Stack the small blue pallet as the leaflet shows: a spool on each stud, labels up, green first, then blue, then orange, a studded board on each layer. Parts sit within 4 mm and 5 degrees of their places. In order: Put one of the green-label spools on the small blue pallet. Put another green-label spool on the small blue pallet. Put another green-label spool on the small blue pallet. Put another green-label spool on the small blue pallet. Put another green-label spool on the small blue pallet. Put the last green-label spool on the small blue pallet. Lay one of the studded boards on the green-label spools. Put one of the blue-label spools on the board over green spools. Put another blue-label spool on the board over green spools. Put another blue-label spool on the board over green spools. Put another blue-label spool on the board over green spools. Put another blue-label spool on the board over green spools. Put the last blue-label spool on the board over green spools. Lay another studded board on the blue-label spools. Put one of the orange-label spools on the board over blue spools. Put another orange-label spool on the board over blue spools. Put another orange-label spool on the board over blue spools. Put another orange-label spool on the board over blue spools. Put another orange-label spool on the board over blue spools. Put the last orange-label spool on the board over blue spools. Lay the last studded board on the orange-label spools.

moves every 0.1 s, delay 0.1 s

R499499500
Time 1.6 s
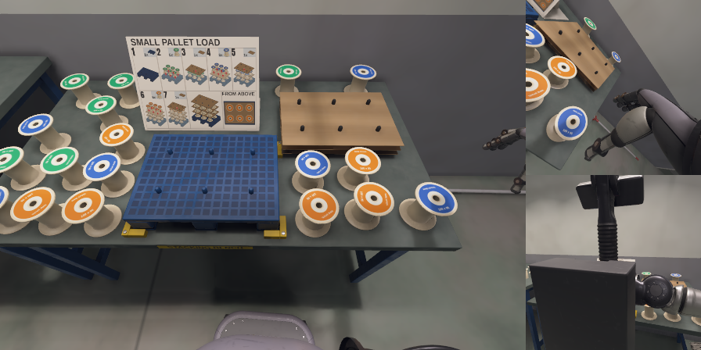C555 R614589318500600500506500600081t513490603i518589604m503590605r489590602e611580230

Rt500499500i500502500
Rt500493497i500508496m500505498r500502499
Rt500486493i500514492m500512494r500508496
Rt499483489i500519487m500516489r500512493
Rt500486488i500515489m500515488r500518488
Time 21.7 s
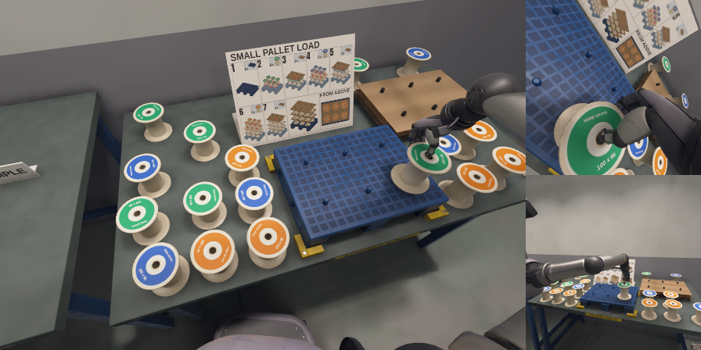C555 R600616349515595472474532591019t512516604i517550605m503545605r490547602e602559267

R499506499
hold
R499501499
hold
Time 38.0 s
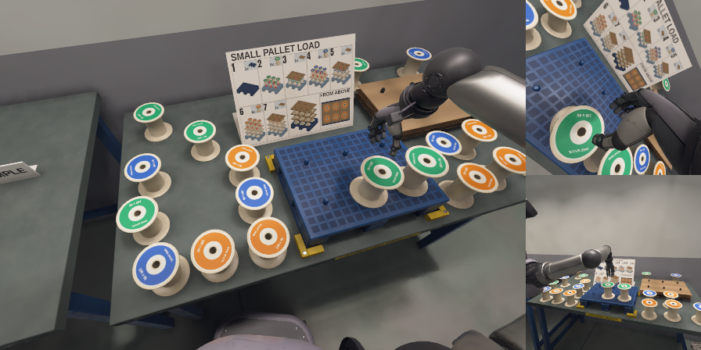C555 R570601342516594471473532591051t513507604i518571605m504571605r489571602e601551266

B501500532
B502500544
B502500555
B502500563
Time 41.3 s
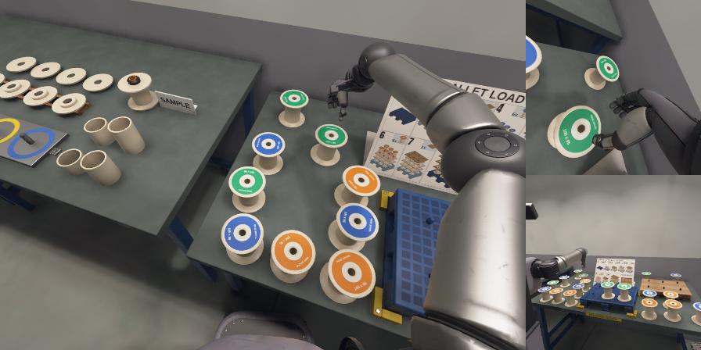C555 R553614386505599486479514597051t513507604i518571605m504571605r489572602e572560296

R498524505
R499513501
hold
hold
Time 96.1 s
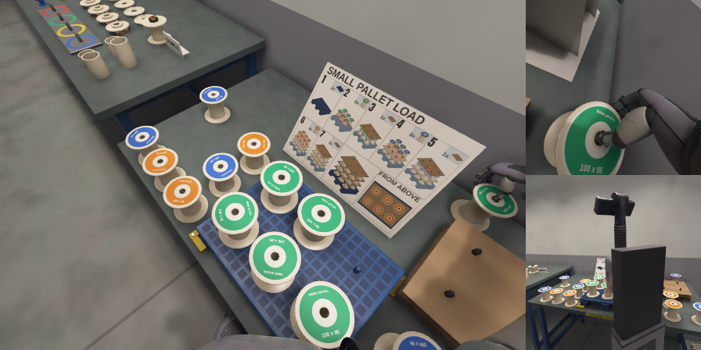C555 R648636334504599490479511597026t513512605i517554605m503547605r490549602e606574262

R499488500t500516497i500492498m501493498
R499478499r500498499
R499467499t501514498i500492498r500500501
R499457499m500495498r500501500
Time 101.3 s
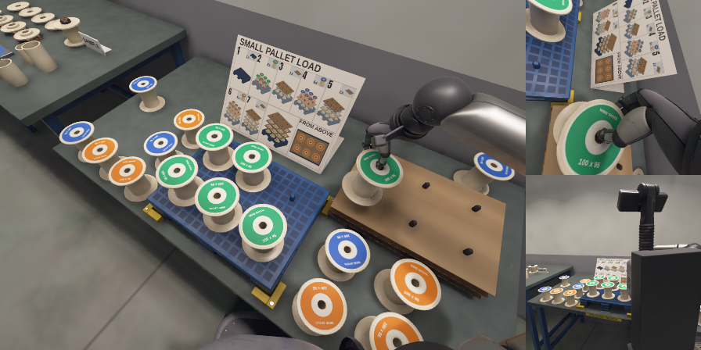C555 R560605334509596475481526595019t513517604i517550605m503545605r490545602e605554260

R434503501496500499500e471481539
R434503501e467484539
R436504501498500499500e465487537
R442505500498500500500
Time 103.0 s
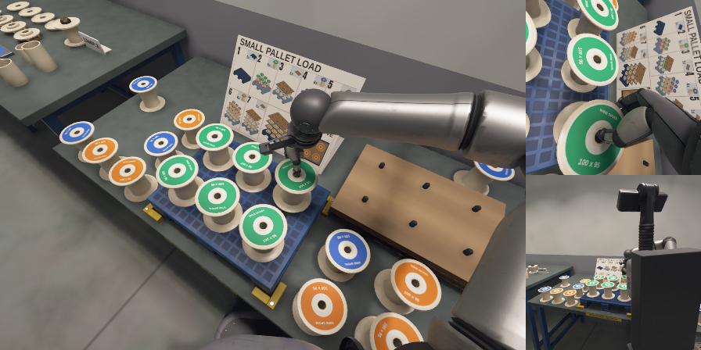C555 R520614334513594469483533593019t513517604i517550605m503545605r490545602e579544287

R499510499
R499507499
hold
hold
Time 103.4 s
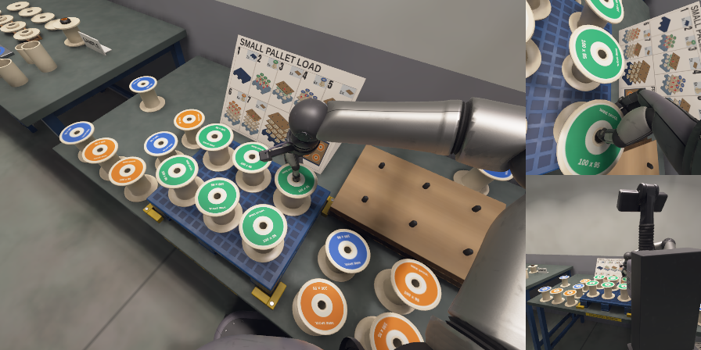C555 R520618334514594469483533593019t513517604i517550605m503545605r490545602e579546288

hold
R499500500t500511498i500497499m501496498r500499500
Rt500504500i500499500m500499500
R499499502t500499500i500501500m500501500r500501500
R498499503t500498500i500502500m500502500r500503500
R498499504t500497500i500503500m500504500r500505500
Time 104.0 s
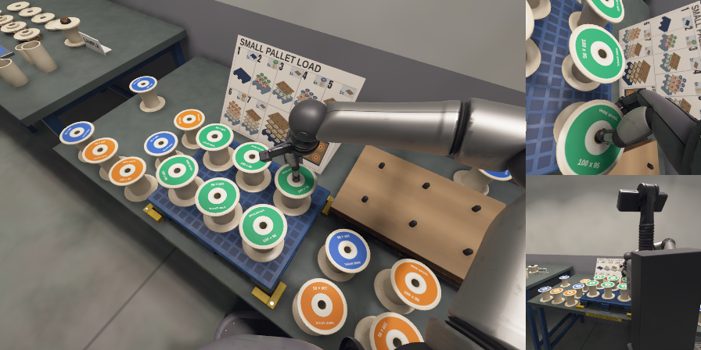C555 R520619335514594469483533593021t513514605i517551605m503545605r490545602e579546288

R498499504t500497500i500505500m500505500r500505500
R498498504t500490499i500514500m500519500r500518500
R499495502t500487499i500517500m500518500r500522500
R499489501t499488499
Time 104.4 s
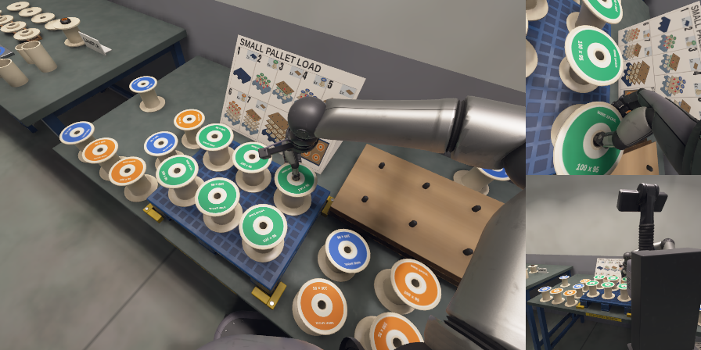C555 R519618336514594469483533593040t513507604i517561605m503557605r490558602e578546289

R499483499t499495500m500510500r500509500
R499478499t500502500
R500476498t500506500
R499483499t500507500
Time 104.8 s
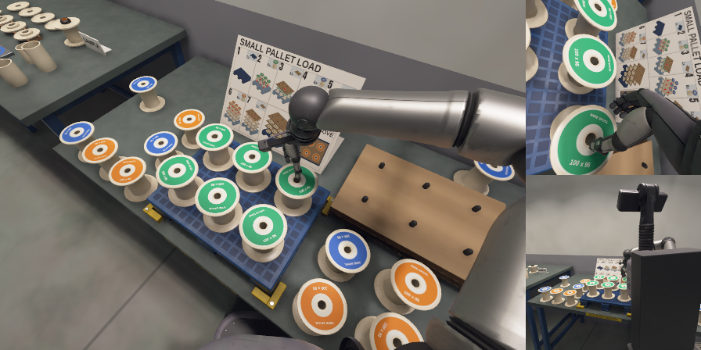C555 R519612336514594469483533593057t513501604i517571605m503570605r490571602e579544288

R499491499
hold
hold
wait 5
R506495500500501500500t500493500i500508500m500508500r500508500
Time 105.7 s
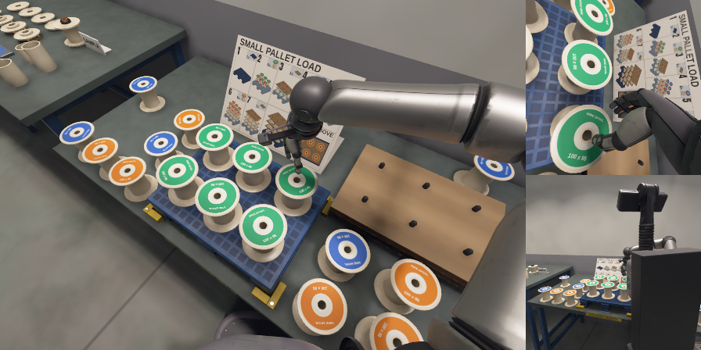C555 R519609336514594469483533593052t513507604i517571605m503571605r490571602e579542287

R514489501501502500500t500485500i500516500m500517500r500514500e511501492
R529486503501505501500t500482498i500518498m500519499r500519499e521503485
R543487504501507502500i500512498e528505479
R555490506501510502500e533508473
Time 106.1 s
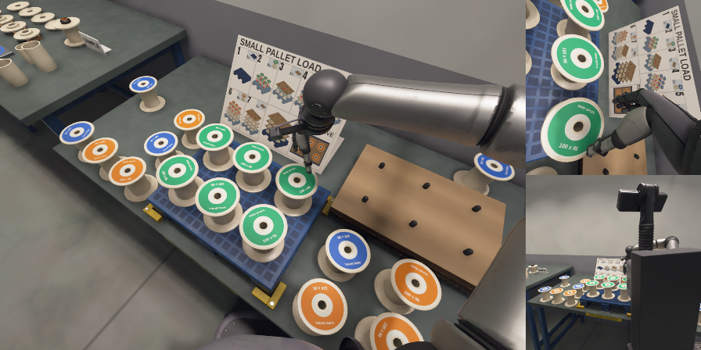C555 R526606337512594469486532594081t512491604i518588604m503588605r490588602e582543284

R562493506502511502500
R565496507502513502500
R566499506502513503500
R566501506502514503500
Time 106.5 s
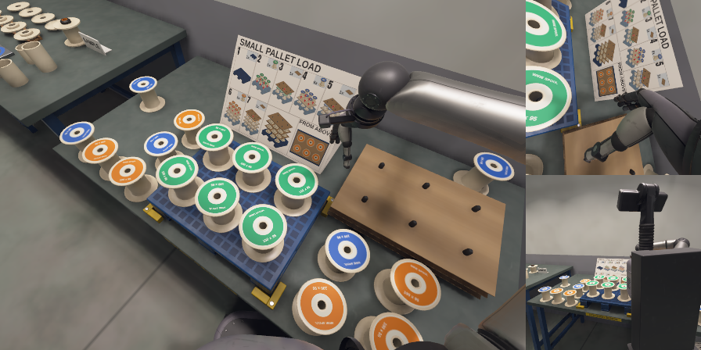C555 R545604339505595470497530595081t512488602i518591603m503591604r490592601e594546274

R566503506502514503500e522518474
R566505506502515502500e518519478
R566507505503515502500
R566509505503515502500
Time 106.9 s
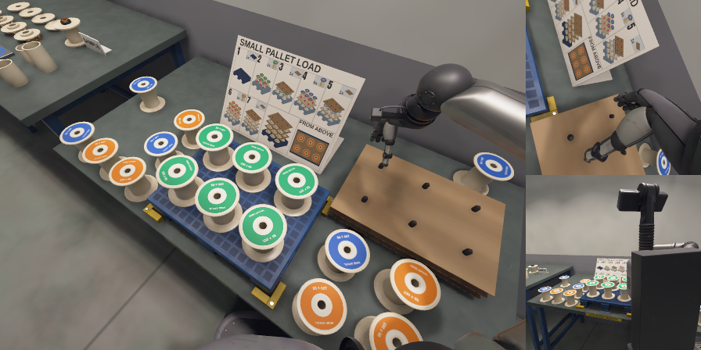C555 R572605342495596473514528595081t512488602i518591603m503591604r490592601e602552265

R565511504503514502500
R564515504503514502500
R563518504503513501500
R560524504503513501500
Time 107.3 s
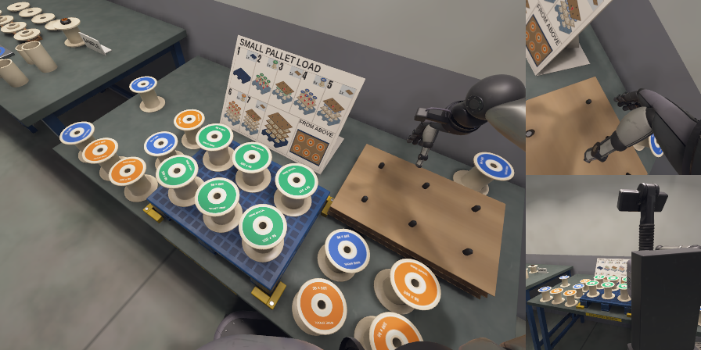C555 R592609344488597477528526592081t512488602i518591603m503591604r490592601e606557259

R556529504503512501500
R546533503503510501500
R534534502503508500500
R519530500e501513504
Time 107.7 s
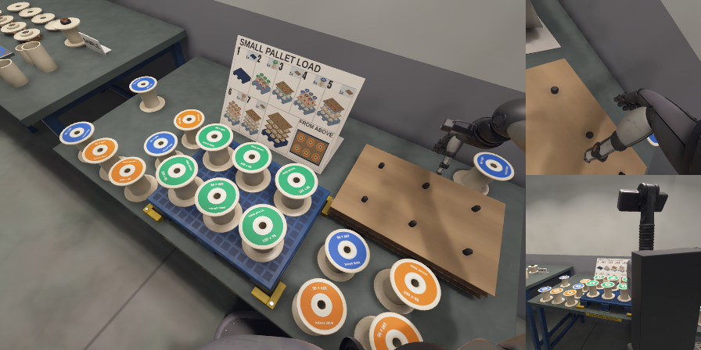C555 R614621346482597483542523588081t512488602i518591603m503591604r490592601e606561259

R508523500
R502513500
R499505500
hold
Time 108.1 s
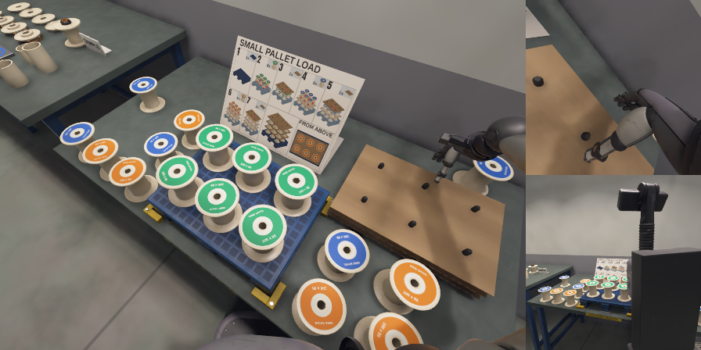C555 R618629347482597484545522587081t512488602i518591603m503591604r490592601e606565260

hold
R499499499
R499500499
R498505498500501501500
R498511498
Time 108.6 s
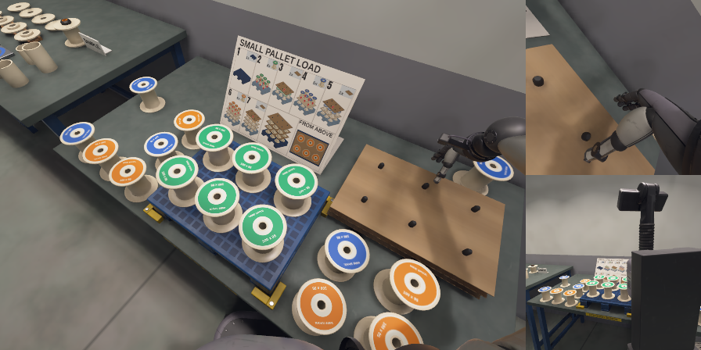C555 R618630347482597485545522587081t512488602i518591603m503591604r490592601e607565260

R498517498
R498521498
R498521499
R499519499
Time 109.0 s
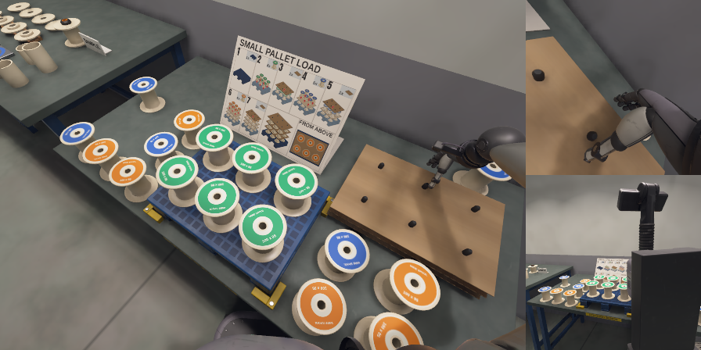C555 R618635346481597484545523586081t512488602i518591603m503591604r490592601e606566261

R499514500
R499510499
R499504500500500500500
R499501499
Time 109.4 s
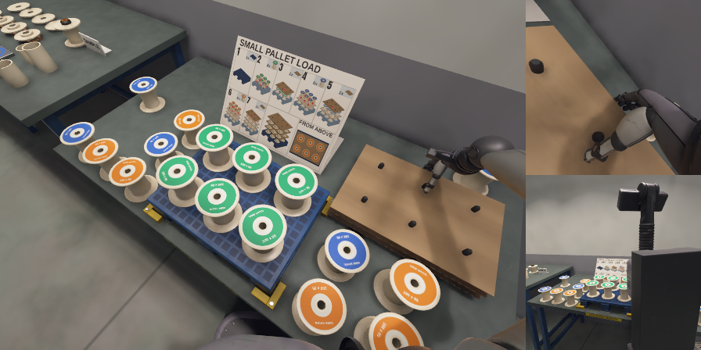C555 R617641346481597484545522586081t512488602i518591603m503591604r490592601e606567262

hold
hold
Rt500507502i500490502m500492501r500491501
R499499500t500511502i500487502m500488501r500488501
Ri500490501r500488500
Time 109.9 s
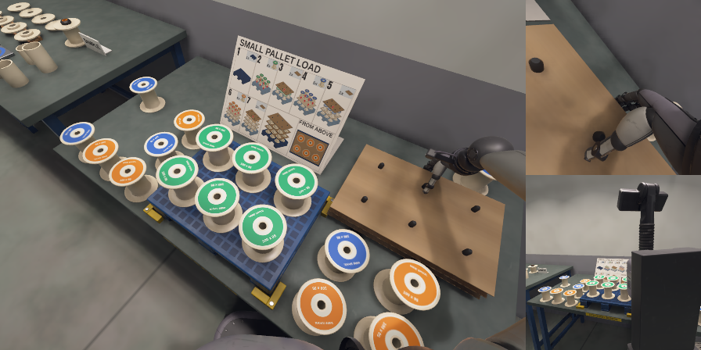C555 R617642346481597484545523586081t512491603i517585605m503587605r490587602e606568262

Rt500509501i500501500m500488500r500488500
Rt500503501i500499500m500496500r500495500
Rt500513502i500491501m500499500
Rt501524501i500483501m500499500r500497500
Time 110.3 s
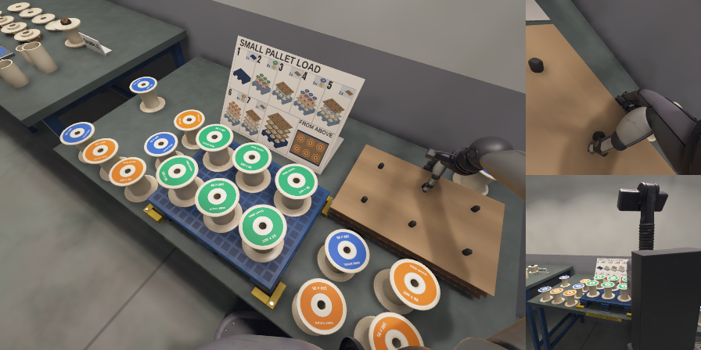C555 R617642346481597484545523586070t512497604i517581605m503576605r490576602e606568263

Rt502533499i500481501m500495500r500496500
Rt502532498
Rt502532497i499480500r500495500
Ri499479500
hold
Rt501530498r500494500
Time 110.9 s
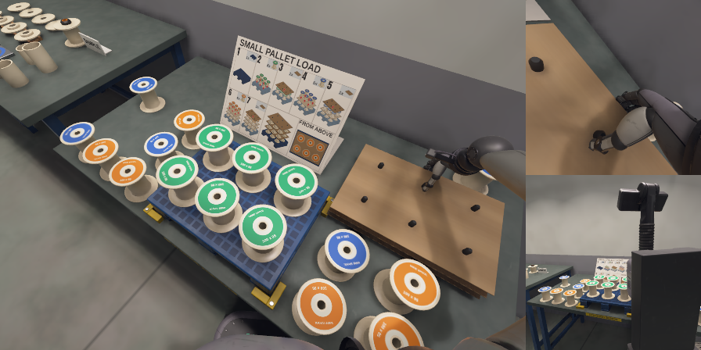C555 R617642346481597484545523586064t513500604i517580605m503574605r489575602e606568263

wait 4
R500498500
hold
hold
hold
R499498500500500501500
R499497500499501503500
R500495500498501505500
R500493499498501506500
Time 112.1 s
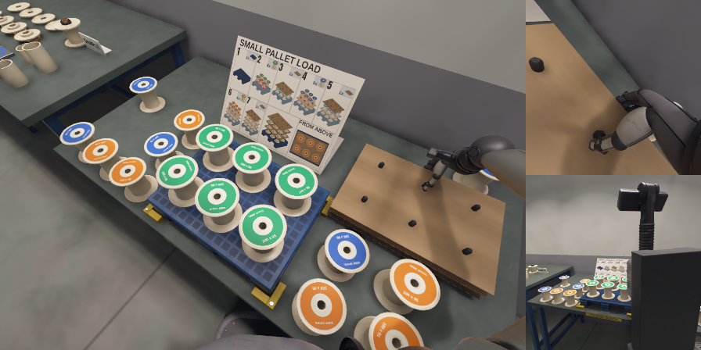C555 R617641346480596484545524586064t513500604i517580605m503573605r489575602e606568263

R500490499498501505500
R499485499499501504500
R499480500
R499474499
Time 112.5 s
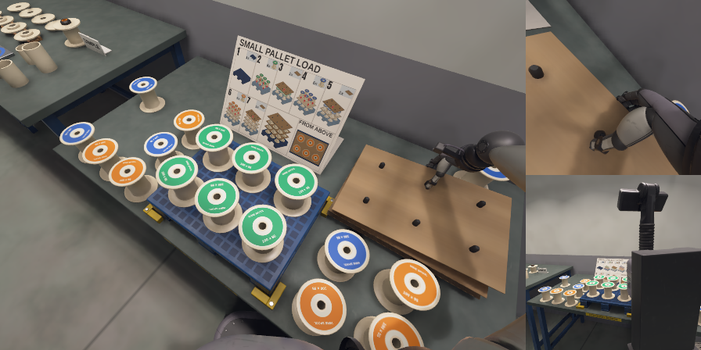C555 R618639346474595482545528585063t512501605i517580605m503573605r489574602e605567263

R499464499499500501500
R498454499
R494445499i500479501r501497500
R489440499e500486493
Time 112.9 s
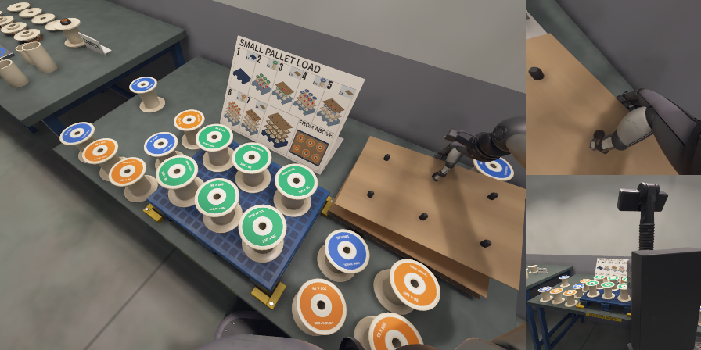C555 R618627346472595482545529585063t512501605i517580605m503573605r489573602e606564261

R479440499r500499500e500488495
R468444500e498486496
R456453501e497485499
R448461502
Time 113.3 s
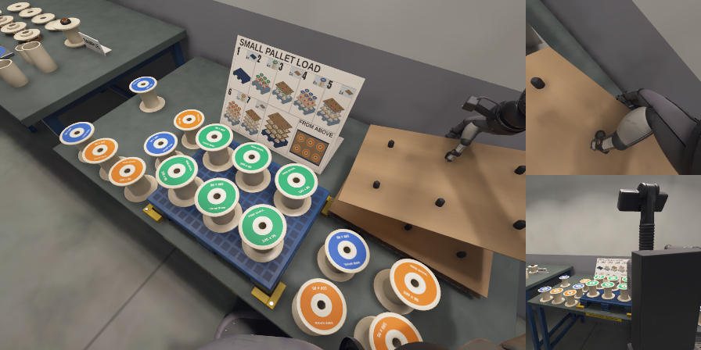C555 R611607346472594483545529585063t511502605i518581605m503573605r490573602e606559258

R442470502499500501500
R439477503
R437484502500501501500t505528498i499477501r500498500
R435488502
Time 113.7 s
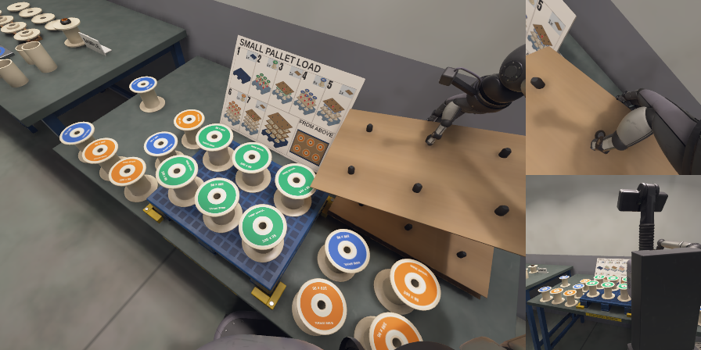C555 R595596347472594483545529585063t511502605i518581605m503573605r490574602e605553260

R435492502e488488517
R435495503
R435498503r500500501
R434499503500500501500
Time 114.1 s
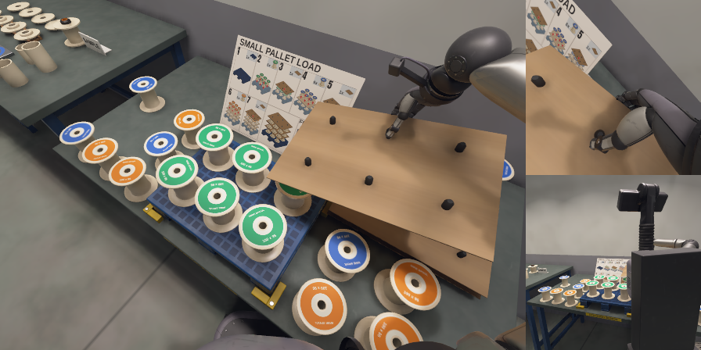C555 R569592348472595483546528584063t512501605i518581605m503573605r490573602e600548265

R434502502r500498500e478487525
R435504502500500502500r500495500e476489526
R435506502e472490527
R436507502i498477500r500499500e468490528
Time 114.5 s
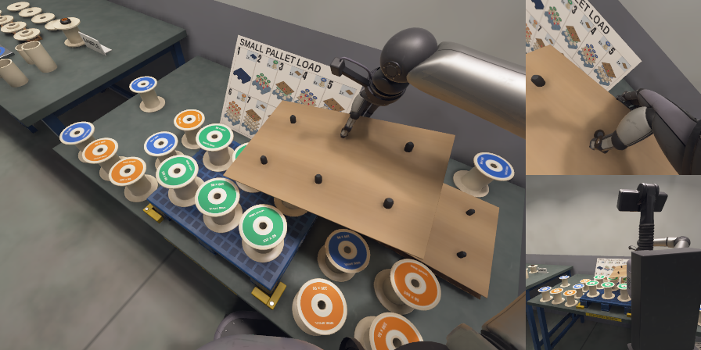C555 R546593349472595484545528585063t513501605i518581605m503573605r490573602e592543274

R435508502500500501500r500502500e465492529
R436510502e462494529
R437512502i499480501r501499500e459497528
R439514502r501496500e458500526
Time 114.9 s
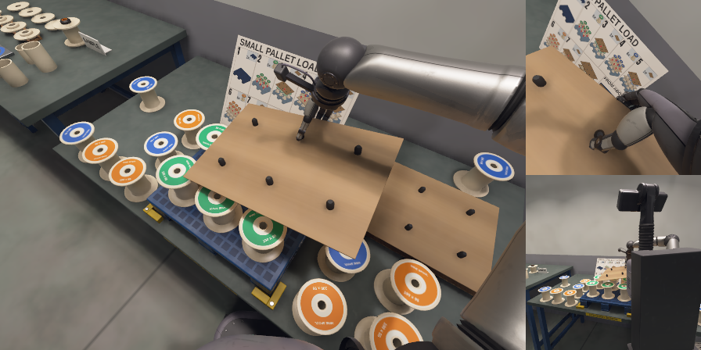C555 R523597350471594484545528585062t513501605i517580604m503572605r489574602e580540284

R445514502500500501500e460502523
R453514501i500477501r500499500e465504519
R468513500r500501500
R481512500
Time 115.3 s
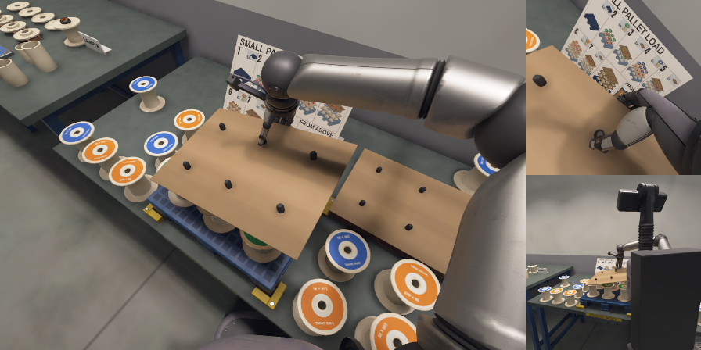C555 R503602350471594485545528585063t513501605i517581605m503572605r490572602e565540292

R492508499t502528498r500499500
R497503499r500497500
hold
hold
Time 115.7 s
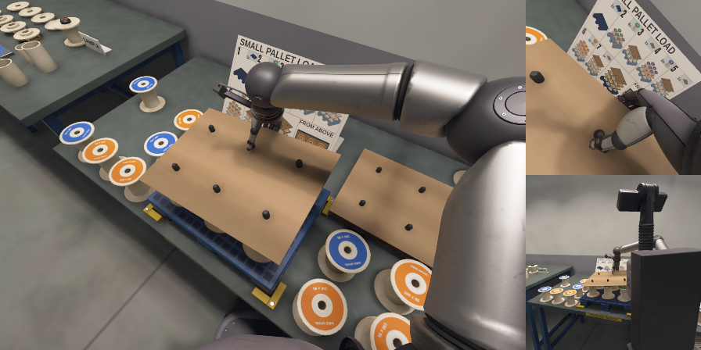C555 R498606351471594485545528585063t513501605i518581605m503572605r490573602e561541294

R499490499r500499500
R500480499
R500465499
R500454499e500487492
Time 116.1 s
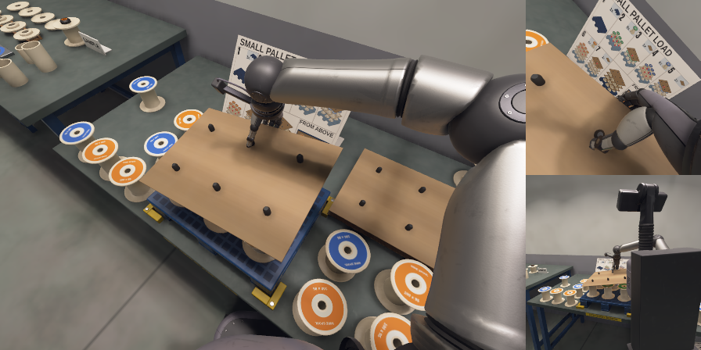C555 R498602351471594485545528585063t512501605i518581605m503572605r490573602e561540294

R499447499e499486491
R499445499499500501500e499487492
R500454498499501504500
R501468497498502508500
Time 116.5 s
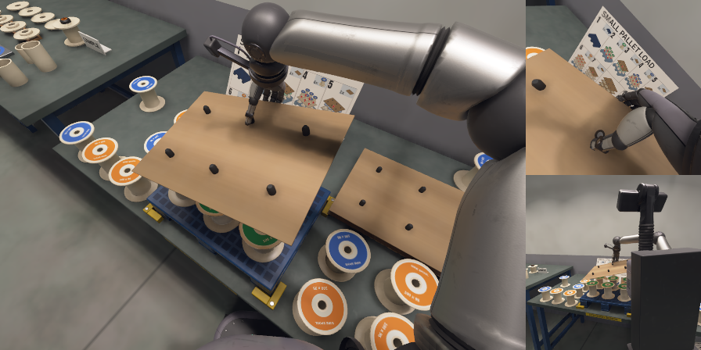C555 R498584351470594485545528585062t511502605i518581605m503572605r490573602e561535291

R502492497498503510500
R502514498498503511500
R501536498499502508500
R500548499t505528498m500499500r500501500e511519507
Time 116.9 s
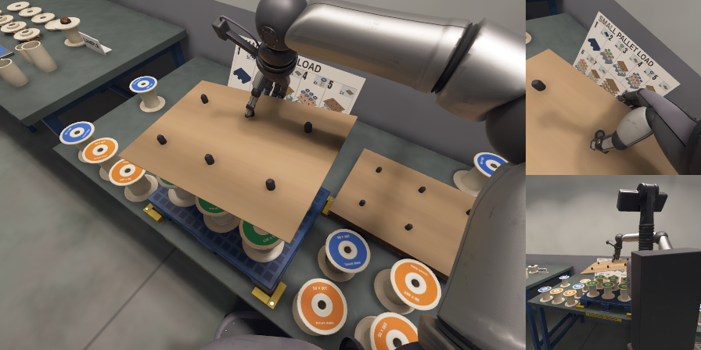C555 R498581350460590485545534583062t511502605i518581605m503572605r490573602e565535290

R500552499499500502500e507520509
R499547499e503518509
R499536499t505527498i498478501r500498500e501513506
R499525498e500509504
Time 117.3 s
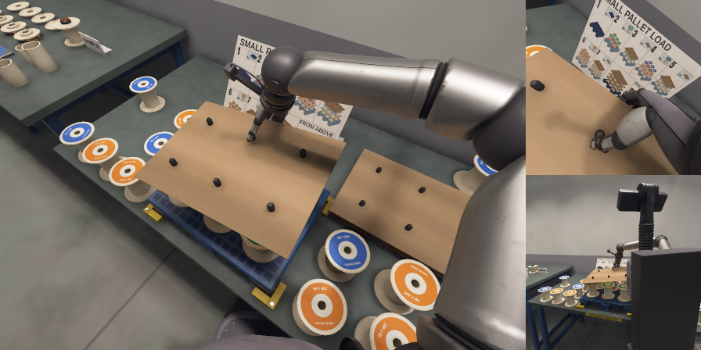C555 R498601350457589484544536583060t512502605i518578605m503571605r490574602e568541292

R499513498t505528497i499486500r500496500e501506502
Ri499488500r500501500
R499501500
hold
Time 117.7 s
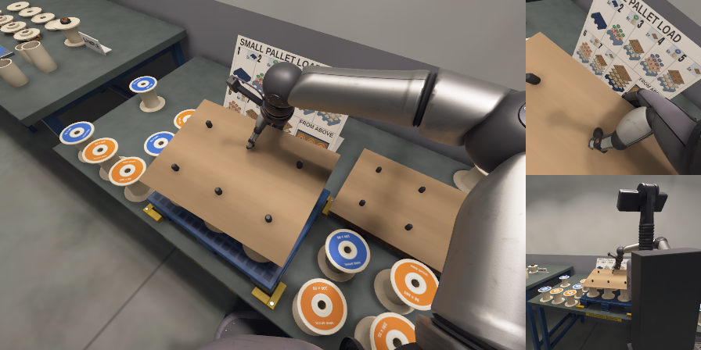C555 R498605350456588483543537582059t514501605i516573605m503571605r490572602e568544293

hold
R500491499499501501500
R500482499497502503500t501529498i501488501r500499500
R501470499493503506500
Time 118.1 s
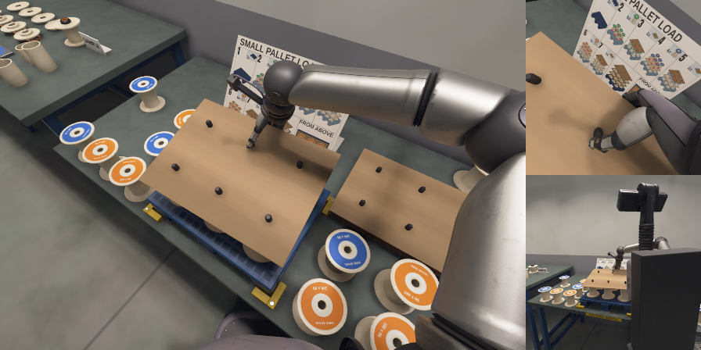C555 R498604350455587482543539581058t514502605i516573605m503571605r490573602e568544293

R501464498490503507500
R500462498490503507500t505529494i500483498m500494499r500496500e502496497
R499469497493502505500t499486501i501505499m500499500r500498500e501497498
R499492498t498480502e501502500
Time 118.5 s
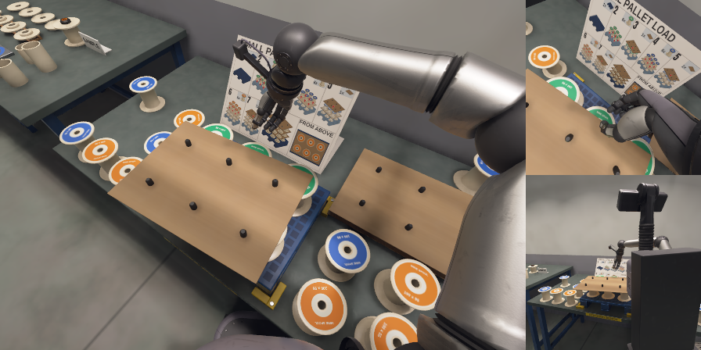C555 R499592349447581474542551575020t515531602i517558605m503568605r490571602e569542292

R499505499e501504501
Ri500504500
hold
hold
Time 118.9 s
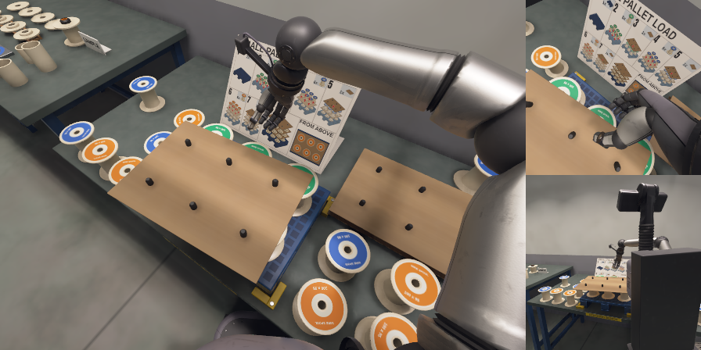C555 R498592349446579473542553574047t513510604i518570605m503570605r490570602e569543292

R494500496502499498500t500503500i500498500m500498500r500498500
R489502494503497495500t500506500i500495500m500495500r500495500
R483504490506495491500
R479506488508494487500t500505500i500495500m500495500r500495500
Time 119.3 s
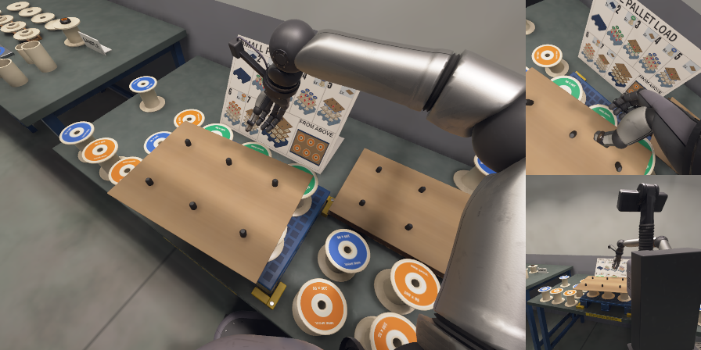C555 R496593348449582474542550576041t513513605i518567605m503567605r490567602e568542292

R476507487510493484500t500504500i500495500m500495500r500495500
R475509486511493483500t500502500i500498500m500499500
R476510486511493482500t501511498i500494499m500497499e466487502
R477512486512494482500t500503500i500498500m500498500e464489501
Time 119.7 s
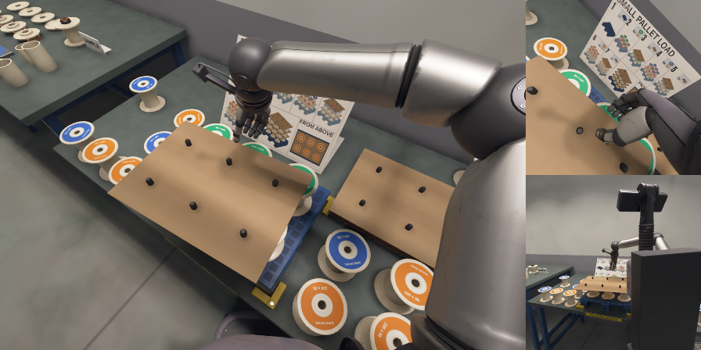C555 R489596344468593481543532585033t513517604i518562605m503563605r490562602e559537293

R477514487512494481500t500511498i500493499m500495499e460491501
R478518487512495482500t499496501i500501501m500499501
R483522490510496484500m500501500
R488525493509497487500
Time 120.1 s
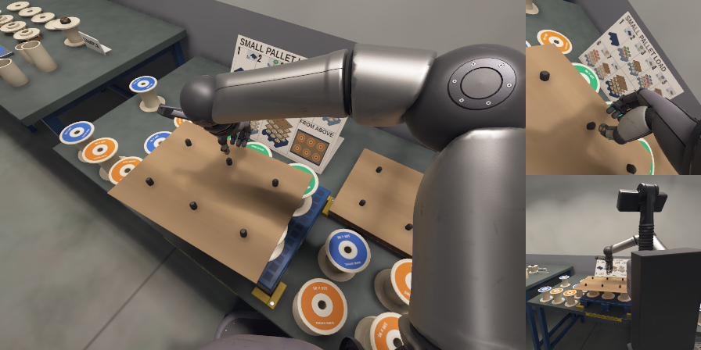C555 R482602339491599494541509591023t513523604i518558605m503559605r490562602e545533293

R494523496m500501500
R497518498
R499511499
R500507499
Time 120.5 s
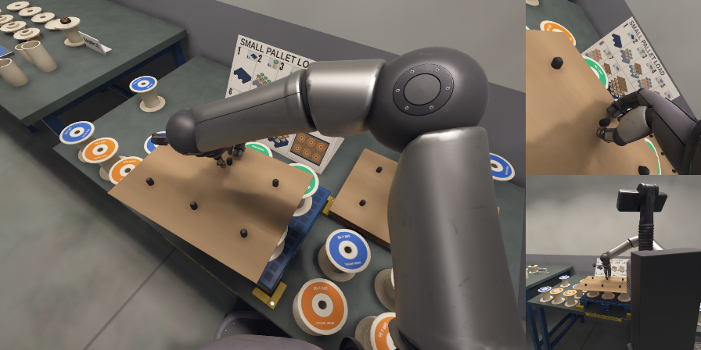C555 R480610338500600500540500592029t512519605i518560606m503561605r490562602e536534293

hold
hold
hold
Rt500505500i500494500m500496500r500496500
R500500500t500506500i500493500m500495500
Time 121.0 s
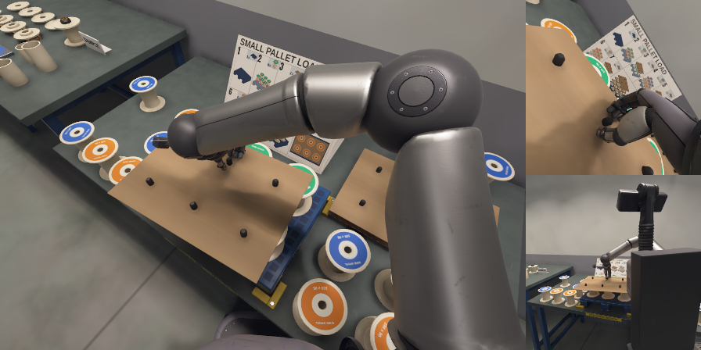C555 R480611338500600500540500592029t512519605i518560606m503561605r490561602e536534294

Rt500506500i500493500m500495500r500495500
Rt500505500i500493500m500495500r500495500
Rt500505500i500493500m500495500r500496500
Rt500505500i500493499m500495500r500495500
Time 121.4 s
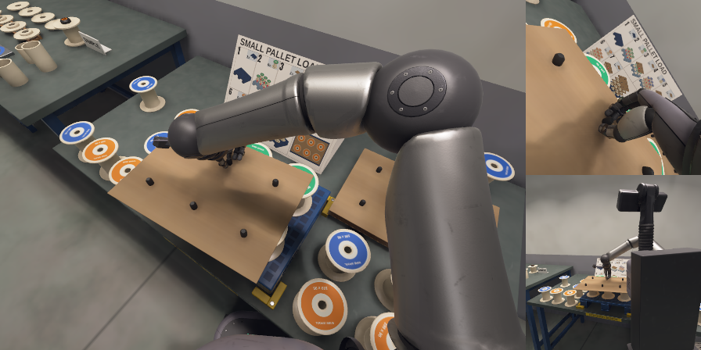C555 R480611338500600500540500592015t513526605i518551606m503554605r490555602e536535294

Rt500505500i500492499m500495500r500495500
Rt500501500i500498499m500495500
Rt500500499m500494499r500495500
Rt500507498i499496498m500499499r500491500
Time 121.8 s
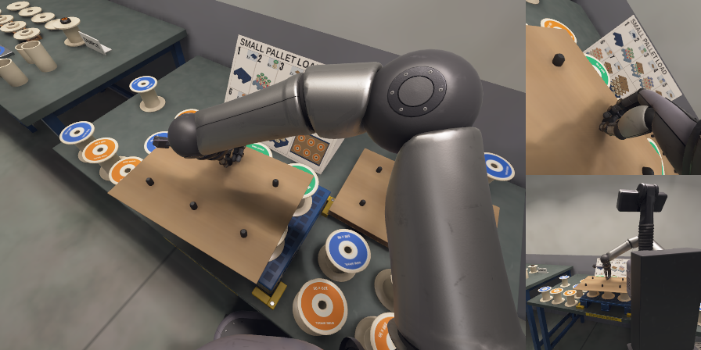C555 R480611339500600500540500592008t512527605i518547606m503549606r490550602e536535294

Rt501513496i499493498m500499498
Rt501514496i499493498
Rm501497499
R501499500t501510497
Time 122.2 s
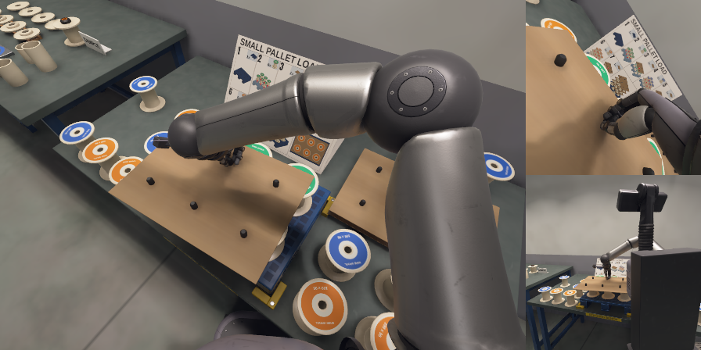C555 R480611338500600500540500592004t513531604i517544605m503551605r490542602e536535294

R504499501m501493497
R507499503500501499500
R510499504500502500500t499508497e508501501
R514498505500503500500m500493497e510502502
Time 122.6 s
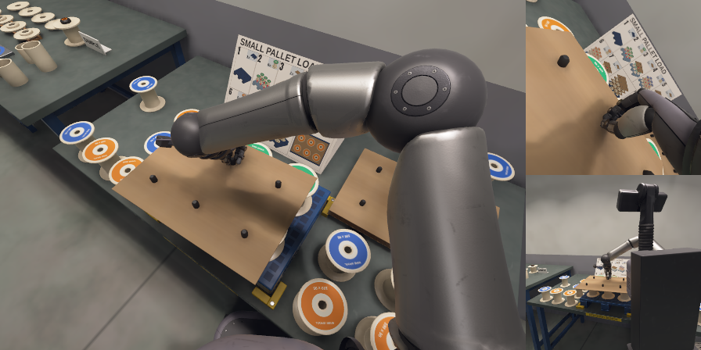C555 R482611339500600500541500591002t514532604i517542604m503551605r490541602e537534294

R516499506500503500500i500496498
R518499507500503500500
R517499507500503500500
R516499507500503500500
